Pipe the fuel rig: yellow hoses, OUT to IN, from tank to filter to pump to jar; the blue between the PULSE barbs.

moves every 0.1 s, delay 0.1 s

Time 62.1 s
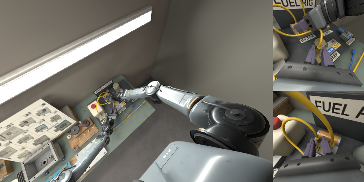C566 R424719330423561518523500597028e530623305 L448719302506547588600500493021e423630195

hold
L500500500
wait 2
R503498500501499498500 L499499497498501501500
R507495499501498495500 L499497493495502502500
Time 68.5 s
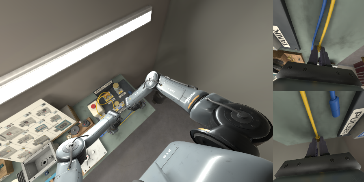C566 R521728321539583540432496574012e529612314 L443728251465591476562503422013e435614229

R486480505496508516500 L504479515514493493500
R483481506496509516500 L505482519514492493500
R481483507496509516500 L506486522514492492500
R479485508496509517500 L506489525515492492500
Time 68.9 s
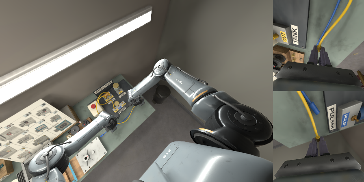C566 R515720323523592531444486582012e540601326 L444719259477597492571511431013e421607223

R476487509496509517500 L508492527515492493500e486493488
R474490510496508516500 L509494528515493493500
R473492512496508516500 L508496530515493493500
R472494511496509517500 L509498530515492492500
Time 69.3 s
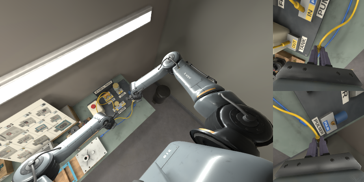C566 R504715328503597524460479589012e550595331 L448716271488598513580517443013e414604218

R472495512496509517500 L511498530515492492500
R472497513496509516500 L511498530516493493500
R471498514496509516500 L511498531516493493500
R471498515497508517500 L512497530515492493500
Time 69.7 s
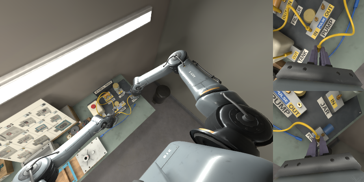C566 R491713333482596519479477595012e558594333 L453715285496594534588519457013e413607213

R471498516497508517500 L513497530515492493500
R472498516496509517500 L513497529516492493500
R471497516496509517500 L512496528516493493500
R472497516496509517500 L512495527515493493500
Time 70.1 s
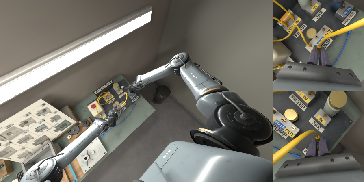C566 R478712340460590518497480598012e562598332 L458713298501584555595517473013e415612211

R473496516497509516500 L511495527515492493500
R474495515497509516500 L510495525516492493500
R475495513496508517500 L508496522516493493500
R476496512496508517500 L506498520516493493500
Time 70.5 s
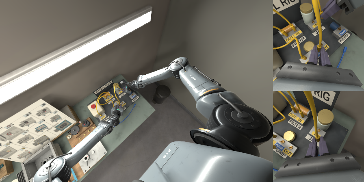C566 R466710348441579520515487598012e563603330 L463711309501569573599511488013e419618210

R479497510497509516500 L504500518515492493500
R482499508497509515500 L503501514514493494500
R488501505497506512500 L502502508511495495500
R494502502498504508500 L500502503508496497500
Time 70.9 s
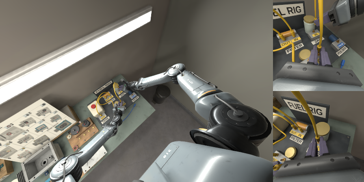C566 R457709352427564524529497596012e562611326 L464711317499551586600502500013e427626210

R497501501
hold
L499500501500500500500
hold
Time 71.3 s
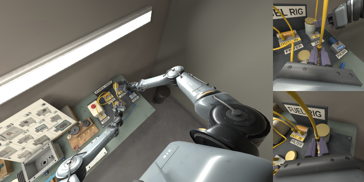C566 R456709352425561525532500595012e562614324 L464711317498547588600500503013e431629209

hold
hold
R500505499 L501504499
R500510497 L503508499
R500514496 L504510499
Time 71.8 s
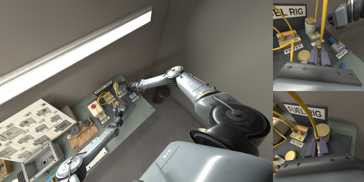C566 R456710352425561525532500595012e561614324 L464712317498547588600500502013e431629209

R500515497 L504510500
R499512499 L502509500
R500510500 L500508500
R500507500 L500506500
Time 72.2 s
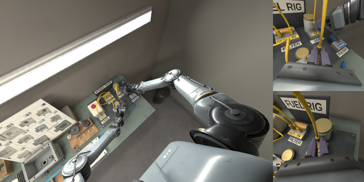C566 R456716351425561525532500595012e559618321 L465716317498547588600500502013e435632210

R500505500 L500505500
R501504500
hold
hold
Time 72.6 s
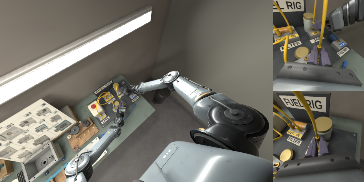C566 R456718351424560525532500595012e558619319 L465718317498546589600500502013e437633210

R501509500 L500509499
R501515500 L500515499
R501518500 L500518499
R502520499500501498500 L500520499
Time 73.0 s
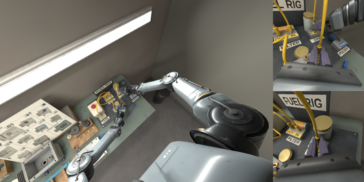C566 R456719351424559525531500595013e557621318 L465719317498545589600500503013e438634210

R503520499 L500520498
hold
hold
hold
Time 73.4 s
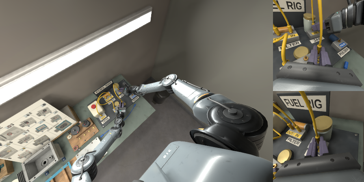C566 R455720351421556526532500595012e556623316 L465720317498541591600499503013e441635210

hold
R503518499 L500518497
R503509499 L500509497
R503501499 L500500497
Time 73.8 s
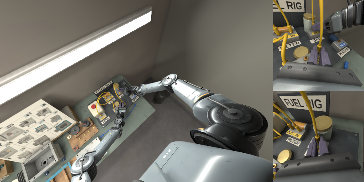C566 R456719351422557526532500595012e557623316 L466719317498542591600500503013e441635210

R503499499 L500498497
hold
R502498500
hold
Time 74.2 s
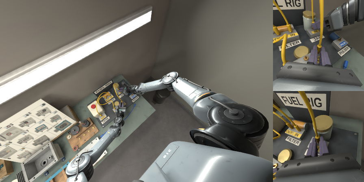C566 R456719351425561526532500595012e557620318 L466719317498547588600500502013e437633210

R502499500 L500499498
R502505500500500499500 L500504498499500500500
R503511500499500497500 L500511498497500500500
R503517499499500496500 L500517497495500500500
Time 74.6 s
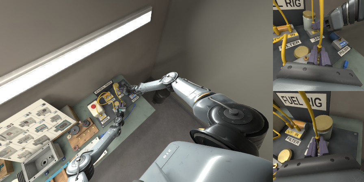C566 R456720351425561526532500595012e556621318 L465719317498547588600500502013e438633210

R503522499498500495500 L500523497494500500500
R503523499 L500524497
R504523498499501493500
hold
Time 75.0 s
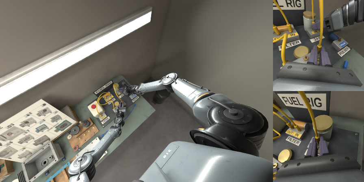C566 R455720351424560525531501595013e556621317 L465720317498545589600499503013e439634210

R501501498499500500500 L501501498500500500500
hold
R500501499500500499500
hold
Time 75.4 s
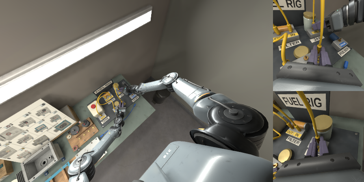C566 R456719351423559525532501595013e557621318 L466719317498545589600499503013e439634210

hold
R502502499500500499500 L500501498498500500500
R504503498500500498500 L501502496497501500500
R505507498 L501506495
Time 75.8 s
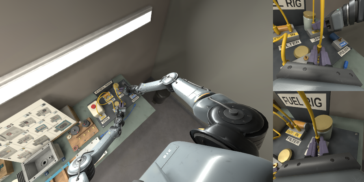C566 R456720351424560525531501595013e557621318 L466719317498546589600499503013e439634210

R505511498 L501510494
R506515498500501498500 L501515494498500501500
R506519497 L501518493
R506520497 L501519493
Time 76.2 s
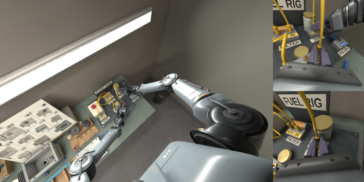C566 R456720351423558526532500595013e557622317 L466720317498544590600500502013e440635210

L501518493495500500500
hold
hold
R504508498 L501507496
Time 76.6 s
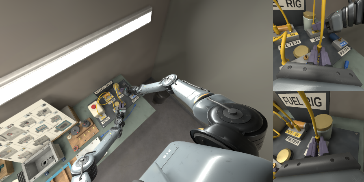C566 R456721351422557526532500595013e556623316 L466721317498543590600499503013e441635209

R502501499 L501500497
R502499499 L501498498
hold
hold
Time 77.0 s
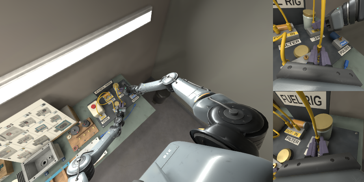C566 R456720351425561526532500595013e556621318 L466720317498548588600500502013e438634210

R501499499500499500515 L501498498500500500515
hold
R501499499500500500500
hold
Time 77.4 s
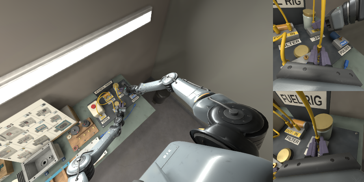C566 R456720351425561525531500595014e556621318 L465720317498548588600500503013e438633210

L501498498
L499500499
hold
hold
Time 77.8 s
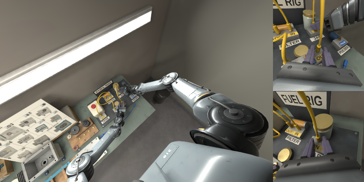C566 R456720351425561525532500595028e556621318 L466720317498548588600500502028e438633210

hold
hold
hold
L500502500
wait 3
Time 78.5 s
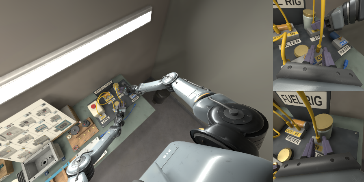C566 R456720351425561525532500595028e556621318 L466720317498548588600500502028e438633210

R503499499501498498500 L500499496498501501500
R507498497502496495500 L500497492495502502500
R513497493504493492500 L499495485491504503500
R519497488506491489500 L498494479487506505500
